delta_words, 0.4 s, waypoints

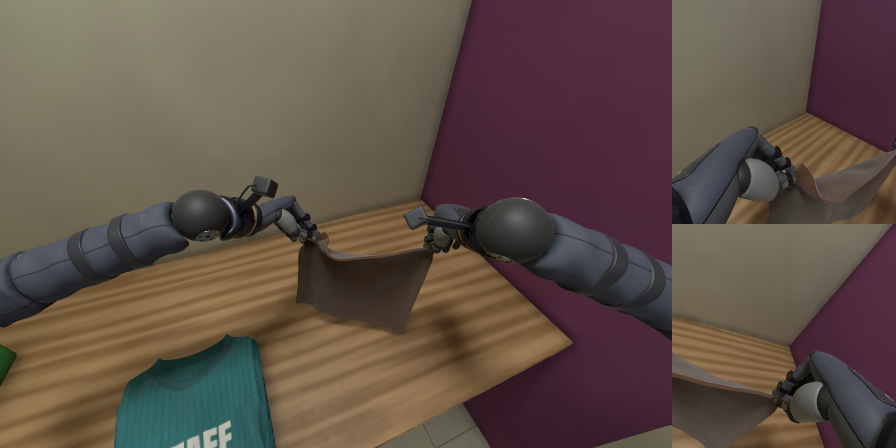R 188 375 359, -7 98 18, 15 -17 97, 0, tips 17 44 124, 22 51 126, 3 44 124, -13 47 121, -28 49 109. L -50 375 392, 62 78 0, -8 7 -99, 0, tips 18 -40 124, 22 -51 126, 4 -46 125, -13 -47 122, -28 -49 109. Base. Head 0 41. Camera 703, 0 66 75, 100 0 0

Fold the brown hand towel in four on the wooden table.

R right 0 tipaway 0t504536477i495474487m502492495r500501500l500501500 L right 0 tipaway 0t502462478i496525487m502511493r500500500l501499500 B500500500
